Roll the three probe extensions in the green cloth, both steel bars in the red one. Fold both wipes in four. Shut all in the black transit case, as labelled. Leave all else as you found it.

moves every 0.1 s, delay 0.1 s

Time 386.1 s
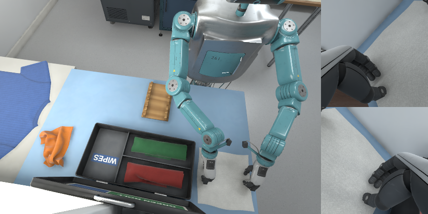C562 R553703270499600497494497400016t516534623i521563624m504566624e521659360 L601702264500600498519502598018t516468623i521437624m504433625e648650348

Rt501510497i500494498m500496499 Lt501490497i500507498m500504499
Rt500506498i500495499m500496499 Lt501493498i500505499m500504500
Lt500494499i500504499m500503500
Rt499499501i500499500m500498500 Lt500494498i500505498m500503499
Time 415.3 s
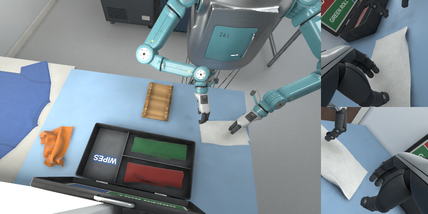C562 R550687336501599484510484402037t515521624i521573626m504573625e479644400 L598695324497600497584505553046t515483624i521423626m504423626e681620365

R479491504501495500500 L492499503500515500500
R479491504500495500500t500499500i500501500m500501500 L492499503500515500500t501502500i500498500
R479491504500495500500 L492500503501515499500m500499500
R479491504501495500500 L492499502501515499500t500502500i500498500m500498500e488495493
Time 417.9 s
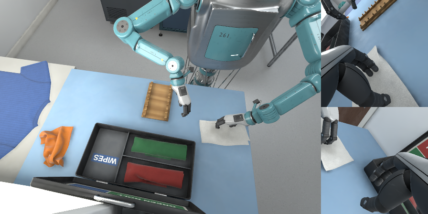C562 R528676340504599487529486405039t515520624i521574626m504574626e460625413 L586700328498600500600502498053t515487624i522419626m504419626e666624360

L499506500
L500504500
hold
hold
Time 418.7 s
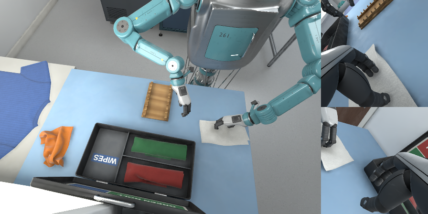C562 R528676340504599487529486405039t515520624i521574626m504574626e460625413 L586702328498600500600502498043t515481624i521424625m504422625e664625360

L498501500500500501500t501482497i500512498m500508499
L497500500m500507500
Lt500498500i500503500m500505500
L498500500t500502501i500500501
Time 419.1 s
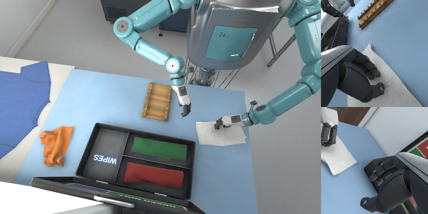C562 R528676340504599487529486405039t515520624i521574626m504574626e460625413 L585702328497600500600503498016t516464621i521436624m504431624e664625360

L498500500t499505502i500498501m500501500
L497500501t499508502i500496501m500499501
Lt499510502i500495501m500498501
L498500500t500506502i500498501m500500501
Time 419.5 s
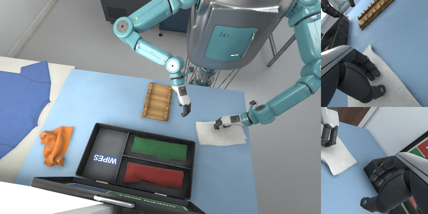C562 R528676340504599487529486405039t515520624i521574626m504574626e460625413 L584702328497600500600503498025t515471624i521432625m504431625e663625360

L498501500t500505501m500501500
L498501500t500500501i500502500m500502500
L498501500t500495499i500503499
L498501500t501488497i500507498m500503499
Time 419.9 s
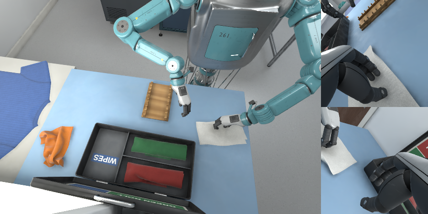C562 R528676340504599487529486405039t515520624i521574626m504574626e460625413 L583702328497600500600503498026t515473625i521433625m504432625e663625360

L497501500t502481494i500511497m500505498
L497501500t500500501i500502501m500504500e497497498
L498500500t499508503i500497502m500500501e497497498
L499500500t499502501i500499500m500500501
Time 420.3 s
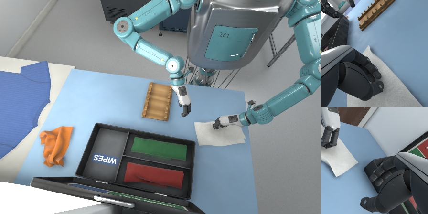C562 R528676340504599487529486405039t515520624i521574626m504574626e460625413 L582702328497600500600503498013t516465623i521438625m504436625e661625360

Lt501489497i500508498m500504499
Lt501486495i500509497m500506498
Lt501492498i500505499m500504499
Lt500499500
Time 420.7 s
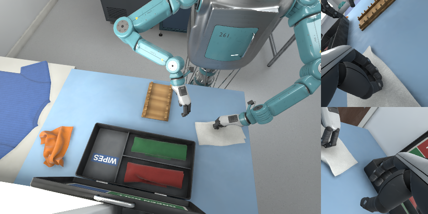C562 R528676340504599487529486405039t515520624i521574626m504574626e460625413 L582702328497600500600503498000t516456621i521445623m504441623e661625360

Lt499513504i500493503m500497502
Li500493502
L499499500500500501500m500497501
L498500500500500502500t500507501i500496500m500497500
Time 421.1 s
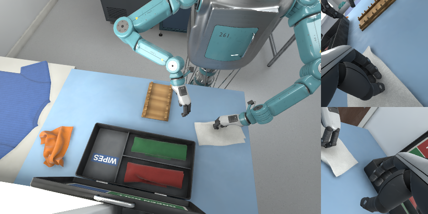C562 R528676340504599487529486405039t515520624i521574626m504574626e460625413 L581702328496600500600504498013t515467624i521438625m504438625e661625360

L497500501500500503500t500506500i500497500
L498499501500500504500t500506500m500498500
L499499502500500504500t500510500i500494500m500494500
L501499504500500504500t500506500i500497500m500497500
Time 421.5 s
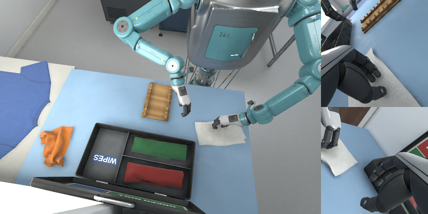C562 R528676340504599487529486405039t515520624i521574626m504574626e460625413 L580702328491600500600509498025t515474624i521434625m504434625e663627361

L503499505t500505500i500495500m500495500
L504500504
L505500503t500501500i500498500
L505500503t500499500
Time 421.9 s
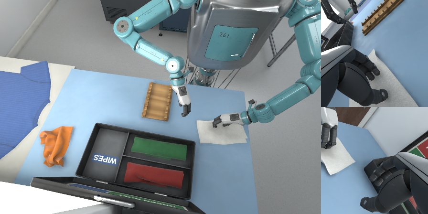C562 R528676340504599487529486405039t515520624i521574626m504574626e460625413 L582701330489599500599511498034t515478624i521430625m504430625e666627362

L506500503
L507501503
L506501503
L506500503
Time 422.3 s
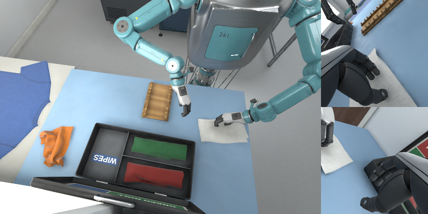C562 R528676340504599487529486405039t515520624i521574626m504574626e460625413 L584701331489599500599511498032t515477624i521430625m504429625e668627363

L506500503
L506500503
L506500503
L506500503
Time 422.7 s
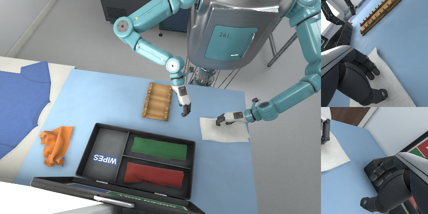C562 R528676340504599487529486405039t515520624i521574626m504574626e460625413 L587701333489599500599511498032t515477624i521430625m504429625e671626363

L506500503
L505500503
L505500503
L506501503
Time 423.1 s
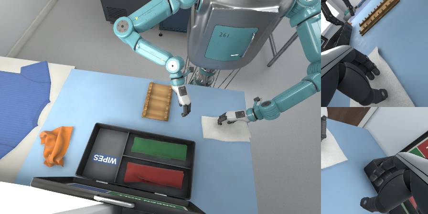C562 R528676340504599487529486405039t515520624i521574626m504574626e460625413 L589701334489599500599511498032t515477624i521430625m504429625e674626364

L506501503
L506500503
L506500503
L505500502
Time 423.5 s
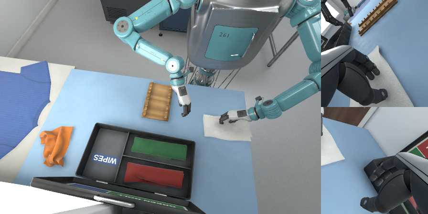C562 R528676340504599487529486405039t515520624i521574626m504574626e460625413 L592701335489599500599511498032t515477624i521430625m504429625e676626365

L503500502t501500501
L502500501
hold
hold
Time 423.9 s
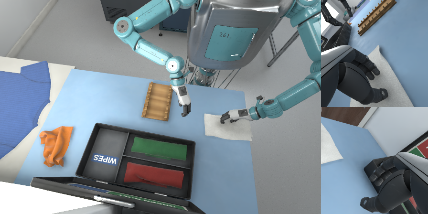C562 R528676340504599487529486405039t515520624i521574626m504574626e460625413 L593701336489599500599511498031t515476625i521430625m504429625e677626366

hold
L501501500t500501500
L502501501
L503500501
L504500501t500502500
L504500501
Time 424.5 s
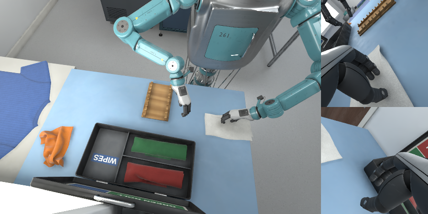C562 R528676340504599487529486405039t515520624i521574626m504574626e460625413 L594701336489599500599511498032t515476625i521430625m504429625e678626366

L504501501
L505500501e503497500
L506500501
L505500500
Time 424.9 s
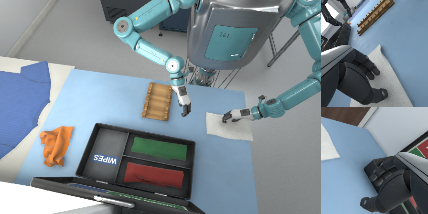C562 R528676340504599487529486405039t515520624i521574626m504574626e460625413 L596701336489599500599511498032t515477624i521430625m504429625e680625367

L504500501
L503501501
hold
L501500500
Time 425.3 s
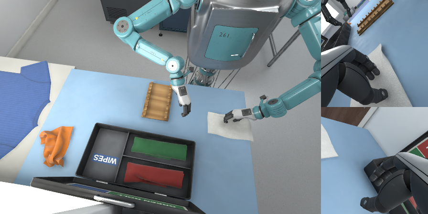C562 R528676340504599487529486405039t515520624i521574626m504574626e460625413 L598701337489599500599511498032t515477624i521430625m504429625e681625367

hold
hold
hold
L500497500
L502493500
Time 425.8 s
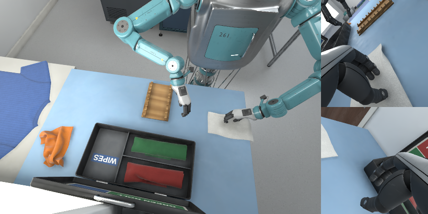C562 R528676340504599487529486405039t515520624i521574626m504574626e460625413 L598701337489599500599511498033t515477624i521430625m504429625e681625367

L505488499500501501500
L510487497500501503500t500499500
L517491495500501506500
L523497494501501509500t500500499
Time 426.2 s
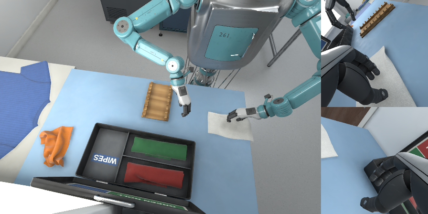C562 R528676340504599487529486405039t515520624i521574626m504574626e460625413 L602696335485599500599515497032t515477625i521430625m504429625e686624370

L527500494501501510500t500501500
L527500494501501510500t500501500
L527501493500501511500
L527501493500501511500i500499500e507509512
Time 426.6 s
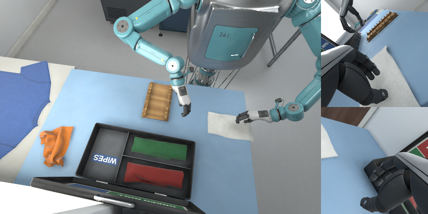C562 R528676340504599487529486405039t515520624i521574626m504574626e460625413 L613696333470595502595530496033t515477624i521430625m504429625e691630378

L526501494500502510500
L526500493500502510500
L524500494500501509500
L520501495500501508500
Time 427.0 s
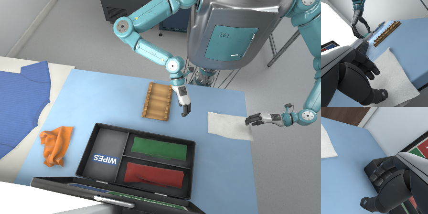C562 R528676340504599487529486405039t515520624i521574626m504574626e460625413 L623696330456590503589544494033t515477624i521429625m504429625e692633381

L515501496501501506500
L510501497501500504500
L505500499500500502500
hold
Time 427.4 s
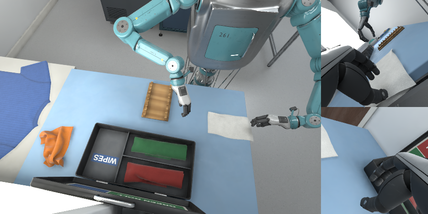C562 R528676340504599487529486405039t515520624i521574626m504574626e460625413 L628696329450586504586551493033t515477624i521429625m504429625e691635381

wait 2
L499501499t500502500i500498500m500497500
L498503499500501501500t500503500i500497500m500496500
L497504498500502502500t500506500i500495500m500494500
L497505497501502503500t500503500i500498500m500498500
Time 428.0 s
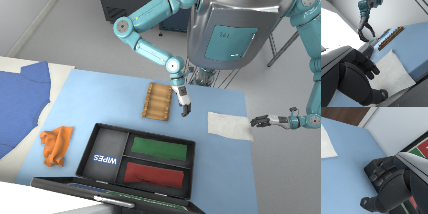C562 R528676340504599487529486405039t515520624i521574626m504574626e460625413 L627697328449586504585551492038t515479624i521426625m504426625e689636380

L496506497501503504500t500507500i500494500m500494500e483511495
L496508498500503504500t500507500i500493500m500494500e481512495
L497509499500502502500e484509496
L498508499e488506498
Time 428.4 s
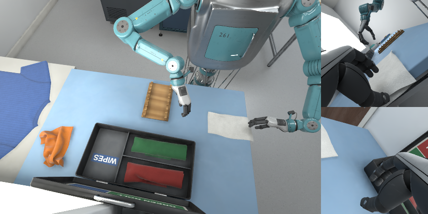C562 R528676340504599487529486405039t515520624i521574626m504574626e460625413 L626699327444583507582556490053t515487624i521419625m504419625e682640378

L499509500e491505498
L499509500e492504498
L499509500e492504497
L498509500e492503497
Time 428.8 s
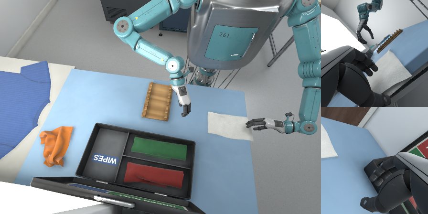C562 R528676340504599487529486405039t515520624i521574626m504574626e460625413 L625703327444583507582556489056t515489624i521418625m504418625e678642377

L497508500
L495506500
L493503501
L492501501
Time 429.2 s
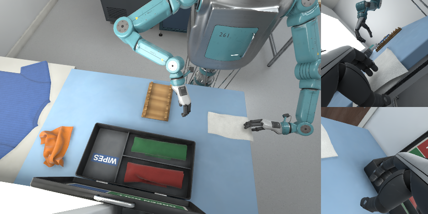C562 R528676340504599487529486405039t515520624i521574626m504574626e460625413 L624706327445583507582556489056t515489624i521418625m504418625e675643377

L492500501
L493500501
L495500501
L496500500t500499500i500501500
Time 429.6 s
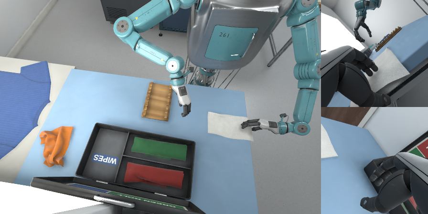C562 R528676340504599487529486405039t515520624i521574626m504574626e460625413 L620706328445583507582556489056t515489624i521418625m504418625e675643377

L498500500
L500499500t500497500i500503500m500503500
L502498500t501496500i500502500m500501500
L502498500t501491500i500505500m500503500
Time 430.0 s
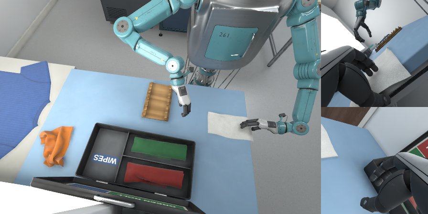C562 R528676340504599487529486405039t515520624i521574626m504574626e460625413 L620706328445583507582556489052t515487624i521420625m504420625e676643377

L502498500t500497500m500504500
L502497500t500496500i500504500m500503500
L502497499t499500500i500501500
L503497499t500496500i500505500m500505500
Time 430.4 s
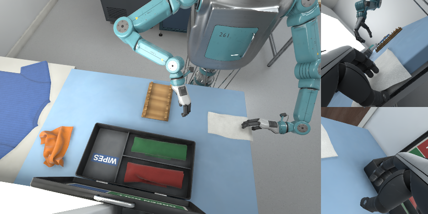C562 R528676340504599487529486405039t515520624i521574626m504574626e460625413 L621705328445583507582556489043t515481624i521424625m504423625e677643378

L503498499
L503498500t500496500i500505500m500505500
L503498500t500496500i500505500m500505500
L503498500t500496500i500504500m500505500
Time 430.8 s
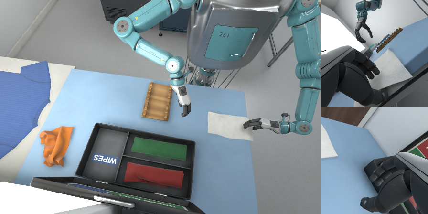C562 R528676340504599487529486405039t515520624i521574626m504574626e460625413 L622704328445583507582556489034t515478624i521429625m504428625e678642378

L502498500t500496500i500505500m500505500
L502498500t500496500i500505500m500505500
L502499500t500496500i500505500m500505500
Lt500495500
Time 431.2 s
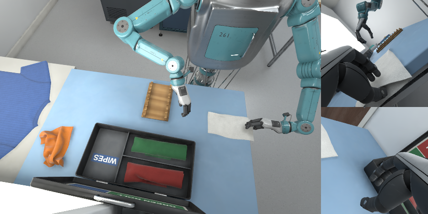C562 R528676340504599487529486405039t515520624i521574626m504574626e460625413 L623703328445583507582556489023t515473624i521436625m504435625e679642378

L501500500t500496499m500501499
Lt500491497i500506498m500503499
Lt500499500i500501500m501500500
Lt500496499i500503499m500502500
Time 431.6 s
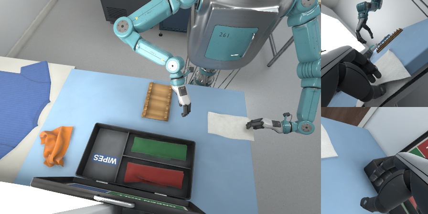C562 R528676340504599487529486405039t515520624i521574626m504574626e460625413 L623703328445583507582556489011t516466623i521441624m504438624e679642378

Lt501492498i500505498m500503499
Lt500503501i500497501m500499501
Lm500498501
hold
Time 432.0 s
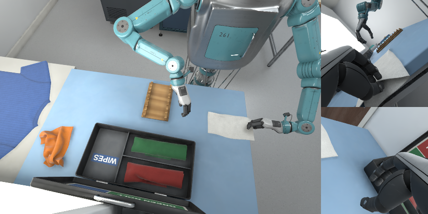C562 R528676340504599487529486405039t515520624i521574626m504574626e460625413 L623703328445583507582556489010t516464623i521441625m504439625e679642378

hold
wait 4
L501499499t500501500i500498500m500498500
L502498499t500502500i500497500m500497500
L504497499t500505500i500495500m500495500
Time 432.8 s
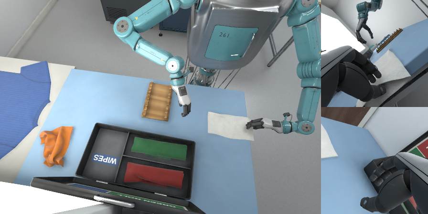C562 R528676340504599487529486405039t515520624i521574626m504574626e460625413 L624703327445583507582556489018t515469624i521437626m504437625e679642378

L505497500t500503500i500498500m500498500
L506497499t500507500i500494500m500494500
L506498499t500502500i500498500m500498500
L504502499t500507500i500494500m500493500
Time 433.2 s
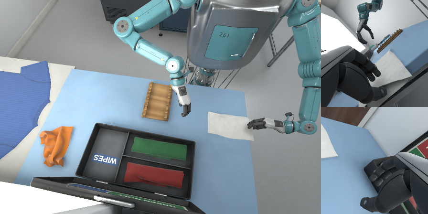C562 R528676340504599487529486405039t515520624i521574626m504574626e460625413 L626701327445583507582556489029t515475624i521431626m504431625e680641378

L501507500t500511500i500490500m500490500
L500509500t500512500i500488500m500488500
L500509500
L499507500t500504500
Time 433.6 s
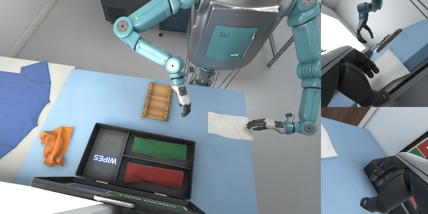C562 R528676340504599487529486405039t515520624i521574626m504574626e460625413 L627704327444583507582556489051t515486624i521420626m504420625e677642377

L500506500
L500505500
L500504499
hold
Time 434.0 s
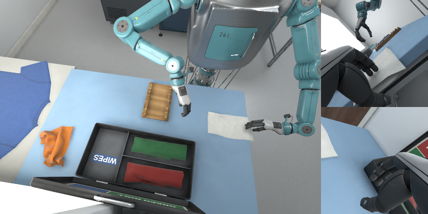C562 R528676340504599487529486405039t515520624i521574626m504574626e460625413 L626707327444583507582556489055t515488624i521418626m504418625e674643376

hold
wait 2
L499500500
hold
L498500501
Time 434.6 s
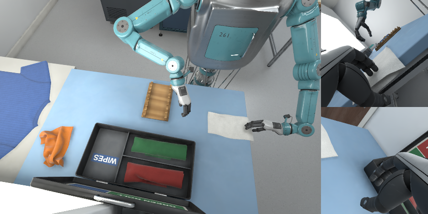C562 R528676340504599487529486405039t515520624i521574626m504574626e460625413 L626707327445583507582556489055t515488624i521418626m504418625e674643376

L497500501
L496500501
L496500500
L497500500
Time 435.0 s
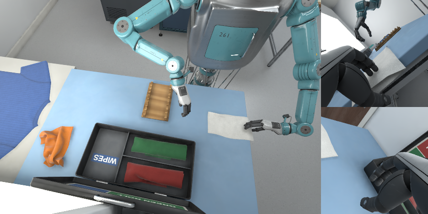C562 R528676340504599487529486405039t515520624i521574626m504574626e460625413 L625707327445583507582556489055t515488624i521418626m504418625e674643376

L497500500
L498500501
L498500501
hold
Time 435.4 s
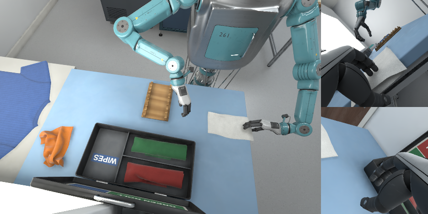C562 R528676340504599487529486405039t515520624i521574626m504574626e460625413 L624707327445583507582556489055t515488624i521418626m504418625e674644376

hold
L500501500
L501502500
hold
hold
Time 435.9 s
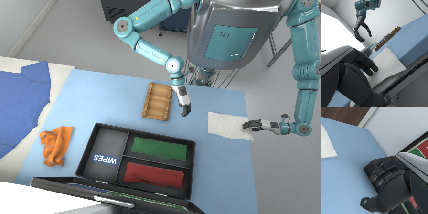C562 R528676340504599487529486405039t515520624i521574626m504574626e460625413 L624707327445583507582556489056t515488624i521418626m504417625e674644376

L500501500
L499501500
L498501500
L497501500
L496501501
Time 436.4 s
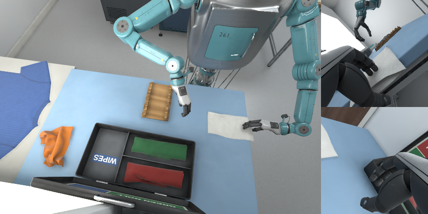C562 R528676340504599487529486405039t515520624i521574626m504574626e460625413 L623707327444583507582556489056t515488624i521417626m504417625e673644376

L496501501m500501500
L496501500
L497501500
L497501500i500501499
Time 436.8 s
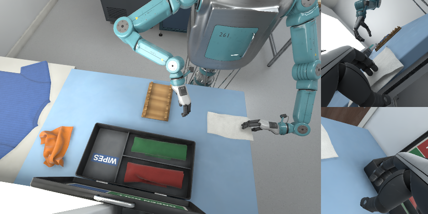C562 R528676340504599487529486405039t515520624i521574626m504574626e460625413 L622707328444583507582556489056t515489624i521417626m504417625e673644377

hold
hold
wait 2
L499500500i500500501
Lm501501500
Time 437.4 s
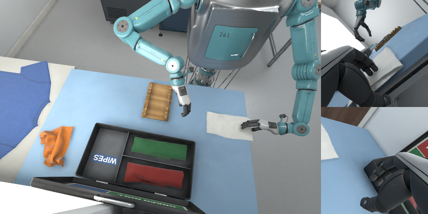C562 R528676340504599487529486405039t515520624i521574626m504574626e460625413 L621707328444583507582556489056t515489624i521418625m504418625e673644377

L499500501
L499499501
L498498500m500501500
L498498499
